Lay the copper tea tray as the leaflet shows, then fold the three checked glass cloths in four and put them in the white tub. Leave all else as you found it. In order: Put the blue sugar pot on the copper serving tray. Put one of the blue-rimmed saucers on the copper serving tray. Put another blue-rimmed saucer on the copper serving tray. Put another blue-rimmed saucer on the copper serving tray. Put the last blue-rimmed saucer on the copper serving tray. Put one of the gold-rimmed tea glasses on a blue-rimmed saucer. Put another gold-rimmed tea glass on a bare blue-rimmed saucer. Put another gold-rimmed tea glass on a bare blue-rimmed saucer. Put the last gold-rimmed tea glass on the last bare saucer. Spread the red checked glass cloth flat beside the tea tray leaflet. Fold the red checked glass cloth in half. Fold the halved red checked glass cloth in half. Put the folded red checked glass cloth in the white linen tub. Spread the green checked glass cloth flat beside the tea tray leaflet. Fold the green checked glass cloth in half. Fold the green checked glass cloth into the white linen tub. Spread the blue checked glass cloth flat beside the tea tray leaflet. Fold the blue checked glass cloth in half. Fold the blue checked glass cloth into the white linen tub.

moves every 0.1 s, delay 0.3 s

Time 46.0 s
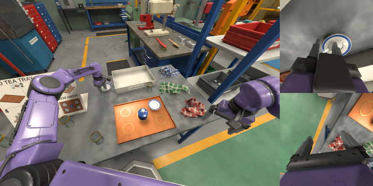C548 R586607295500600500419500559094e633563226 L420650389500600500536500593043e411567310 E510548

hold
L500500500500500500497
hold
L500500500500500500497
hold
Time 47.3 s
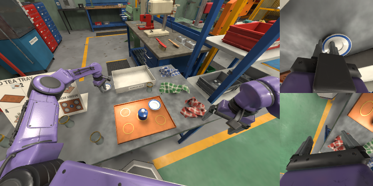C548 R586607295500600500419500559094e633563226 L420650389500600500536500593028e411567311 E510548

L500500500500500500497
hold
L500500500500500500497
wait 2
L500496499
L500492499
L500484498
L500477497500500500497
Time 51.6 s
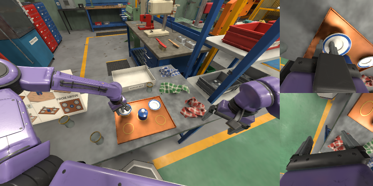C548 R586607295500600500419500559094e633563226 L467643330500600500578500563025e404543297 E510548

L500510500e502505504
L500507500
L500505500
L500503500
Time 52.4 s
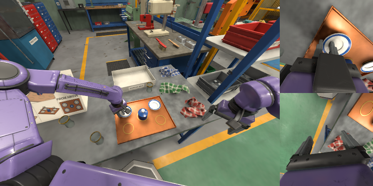C548 R586607295500600500419500559094e633563226 L467649330501600500578499563025e405546300 E510548

hold
hold
L500500500
hold
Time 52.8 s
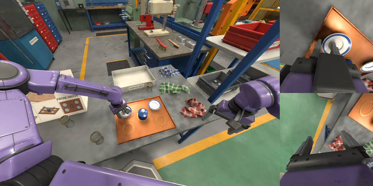C548 R586607295500600500419500559094e633563226 L467649330501600500578499563040e405546300 E510548

hold
L500495500
L500489500
L500478500
L499469500500500500503e491489487
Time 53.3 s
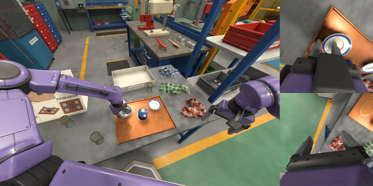C548 R586607295500600500419500559094e633563226 L467649330500600500578500563040e405546300 E510548

L494461499e485488481
L487458499e479489476
L474458498500500500500e469493469
L460461497e460499462
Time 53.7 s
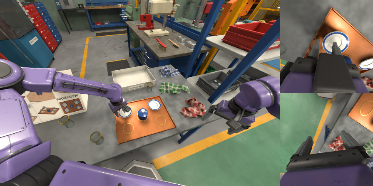C548 R586607295500600500419500559094e633563226 L466643330500600500578500563043e404543298 E510548

L448466495500498500500e452508455
L439472491500497500500e449519450
L434480487500495500500e444539446
L433488482499493501500e441569446
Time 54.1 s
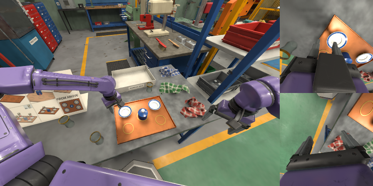C548 R586607295500600500419500559094e633563226 L461632330500600500578500563043e396541289 E510548

L436494479499492501500e446602448
L441499478499492501500e461629453
L442501479499491501500e481630456
L439502479500490501500e495606451
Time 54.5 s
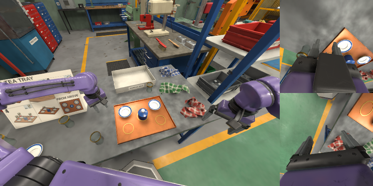C548 R586607295500600500419500559094e633563226 L442624327501600501575499566043e379550273 E510548

L432503478500489502500e501571444
L427503475500488502500e503542439
L425502473499487502500e502521437
L425501473499487502500e503508440
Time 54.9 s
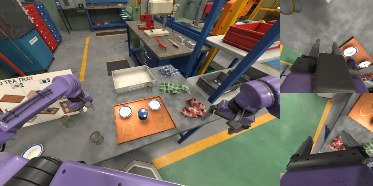C548 R586607295500600500419500559094e633563226 L423624319502600500569498573043e370588259 E510548

L427501472499487502500e504499443
L429502470499486502500e506495445
L433504465499483502500e510497445
L438507458499480501500e514497444
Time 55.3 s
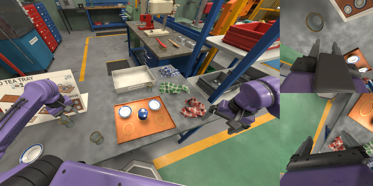C548 R586607295500600500419500559094e633563226 L402624312502600501559498581043e371599241 E510548

L442510453499478501500e518497443
L445512450499477501500e521497445
L449515451499478501500e523498450
L455519455499481501500e523501458
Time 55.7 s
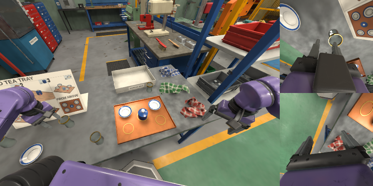C548 R586607295500600500419500559094e633563226 L383625302501600501545499589043e374599225 E510548

L461523462499486501500e522508467
L468527469e519508475
L475527477e515507482
L482523483
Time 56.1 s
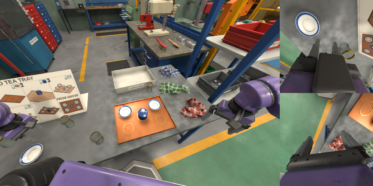C548 R586607295500600500419500559094e633563226 L368630288501600500524500597043e380599210 E510548

L489516489
hold
hold
hold
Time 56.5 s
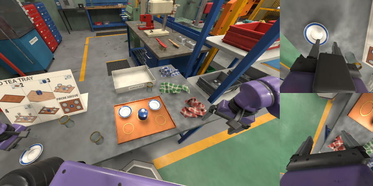C548 R586607295500600500419500559094e633563226 L360638280500600500519500598043e385601203 E510548

hold
L499504500
L499508500
L499514500e502500497
L499519500e501495495
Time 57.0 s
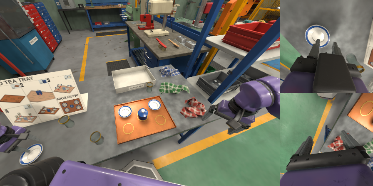C548 R586607295500600500419500559094e633563226 L359639279500600500519500598043e386602202 E510548

L499521500e500491494
L499521500e500492495
L500518500e500494496
L500515500e501497497
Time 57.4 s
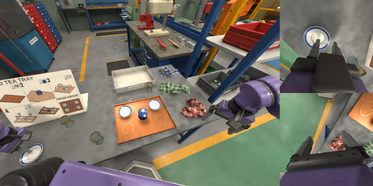C548 R586607295500600500419500559094e633563226 L359643279500600500519500598043e387602202 E510548

L500511500e501498498
L500508500e501499498
hold
hold
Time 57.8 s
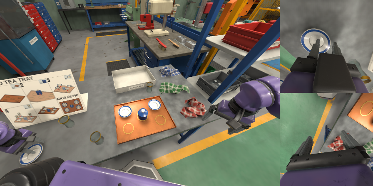C548 R586607295500600500419500559094e633563226 L359649279500600500519500598043e387600201 E510548

hold
hold
L500500500500500500497
hold
L500500500500500500497
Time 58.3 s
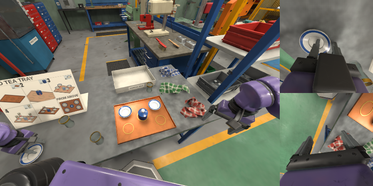C548 R586607295500600500419500559094e633563226 L359650279500600500519500598043e387600201 E510548

hold
L500500500500500500497
hold
L500500500500500500497
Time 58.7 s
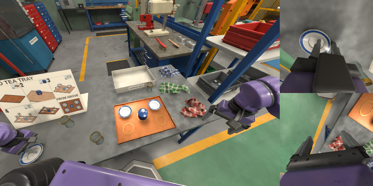C548 R586607295500600500419500559094e633563226 L359650279500600500519500598037e387600201 E510548

hold
L500500500500500500497
hold
L500500500500500500497
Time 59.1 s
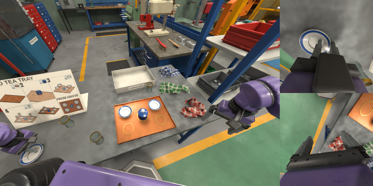C548 R586607295500600500419500559094e633563226 L359650279500600500519500598031e387600201 E510548

hold
L500500500500500500497
hold
L500500500500500500497
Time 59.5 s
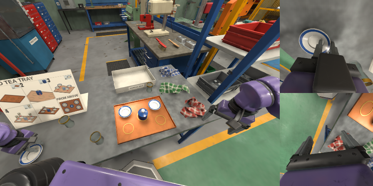C548 R586607295500600500419500559094e633563226 L359650279500600500519500598027e387600201 E510548

hold
L500500500501500500497
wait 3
L500496500
L500492500e496488500
L500483500e494478498
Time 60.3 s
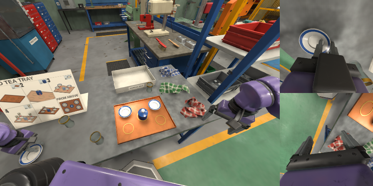C548 R586607295500600500419500559094e633563226 L359650279500600500519500598026e387600200 E510548

L501474500500500500497e492472499
L501467501e493474499
L503463502e493478502
L507462507500502500500
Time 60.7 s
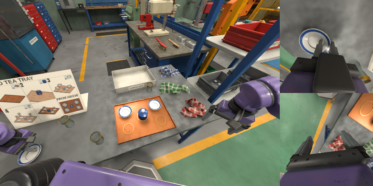C548 R586607295500600500419500559094e633563226 L359648279500600500519500598026e386597200 E510548

L513462513500505500500
L522463521500508500500
L530464528499511500500
L538468532499512500500
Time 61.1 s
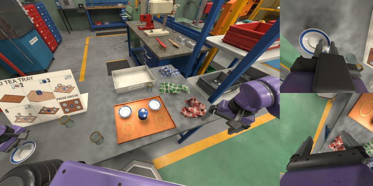C548 R586607295500600500419500559094e633562226 L360637280500600500520500598026e384590200 E510548

L544472534499514500497e480483530
L551480534500514500500
L556487533500514499500
L561493532500513499500
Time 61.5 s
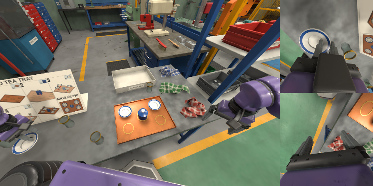C548 R586607295500600500419500559094e633562226 L368626288500600500530500595026e380583205 E510548

L564496531500513499500e483495545
L566498531500513500500e483498551
L566499530501513500500
L566499530501513500500
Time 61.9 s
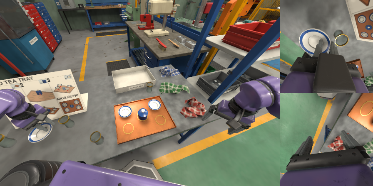C548 R586607295500600500419500559094e633562226 L385622298500600500543501590026e374579215 E510548

L566499530500512499500
L567499529500512499500
L567499527500512499500
L569500523500512500500
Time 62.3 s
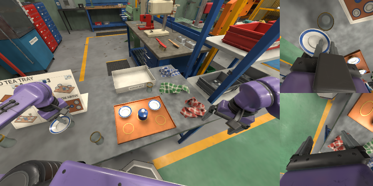C548 R586607295500600500419500559094e633563226 L404622308499600500555500584026e369578230 E510548

L570500518501512500500
L571500513501512500500
L569500508501511499500
L552500505500508499500
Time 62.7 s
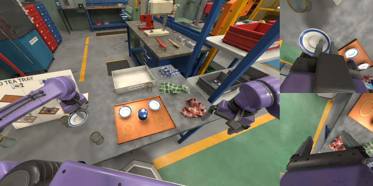C548 R586607295500600500419500559094e633563226 L424622316500600499565501576026e368577252 E510548

hold
hold
hold
hold
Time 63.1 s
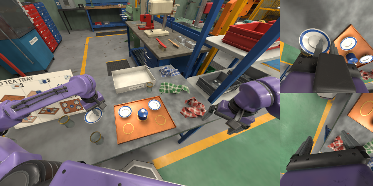C548 R586607295500600500419500559094e633563226 L443622319500600500573500569026e373576272 E510548

hold
L521500502500503500500
L542500503500506500500e523500540
L561500504500509500500e537499557
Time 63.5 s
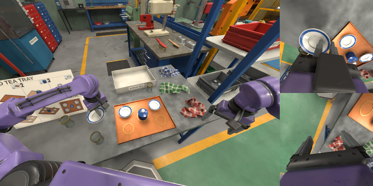C548 R586607295500600500419500559094e633563226 L445622319500600500573500568026e374576275 E510548

L570500505500511500500e544500561
L573500505500511500500e551500560
L573501504500511500500
L573501504500511499500
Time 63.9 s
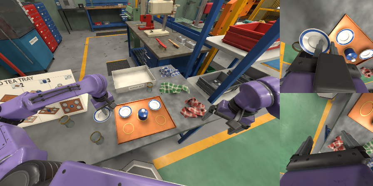C548 R586607295500600500419500559094e633563226 L456622320500600500577500564026e379575283 E510548

L573501504500511499500e564497545
L574501505501511499500e564499539
L574500505501511500500e567500534
L574501505501511500500e568500528
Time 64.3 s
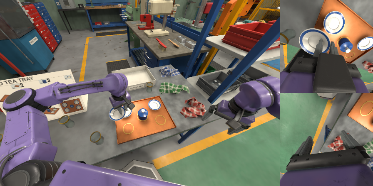C548 R586607295500600500419500559094e633563226 L478622322500600499584501555026e394575301 E510548

L573500505500511499500e571503523
L573501504500511499500e569504517
L572501504500511499500e571505512
L569504502501511499500e568505506
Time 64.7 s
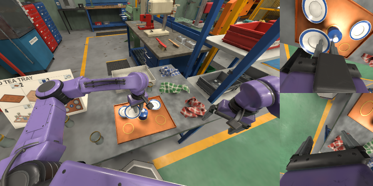C548 R586606295500600500419500559094e633562226 L499622324499600500589501545026e414573312 E510548

L566506501501510499500e566507502
L562509499501509499500e561509498
L557511498501508499500e557508495
L550515497501507499500e549510493
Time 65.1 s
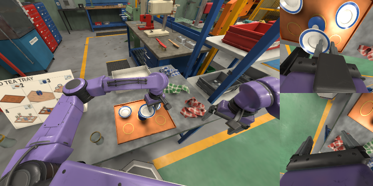C548 R586607295500600500419500559094e633562226 L520623325500600499594501534026e435575317 E510548

L541519497e542512492
L529524498500504500500e529516492
L518528499e518519494
L509531500
